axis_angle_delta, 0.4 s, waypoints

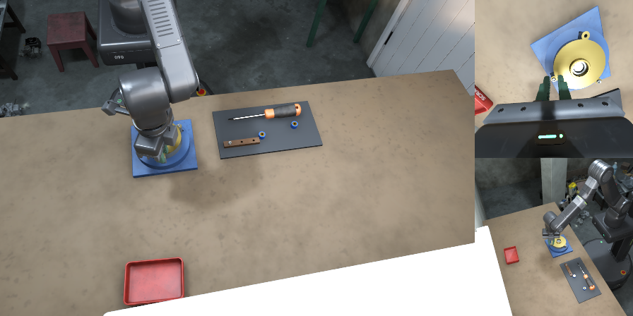R 596 47 70, 0 0 -100, -93 36 0, 15. Base. Camera 986 120 750, -46 13 -88, 18 98 6

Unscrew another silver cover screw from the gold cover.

position: 0.1 0.0 0.0; rotation: 0.00 -0.01 -1.00 43.4; gripper: 0.0
base: 0.0 0.0 0.0
